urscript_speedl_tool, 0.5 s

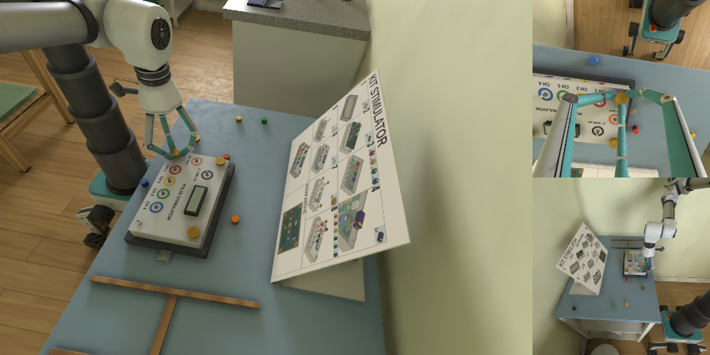R -186 496 457, 0 100 0, 52 0 85, 18, tips 0 -16 198, 15 7 199, -12 8 198. Base. Camera 557, 6 78 62, 100 -8 0

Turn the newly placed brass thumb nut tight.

speedl(in_tool([0.000, 0.000, -0.001, 0.00, -0.01, 0.03]), a=5)
rq_move(251)
set_thumb([0.000, 0.011, -0.004])
set_index([-0.013, -0.004, -0.007])
set_middle([0.011, -0.009, -0.006])
set_base([0.000, 0.000, 0.000])
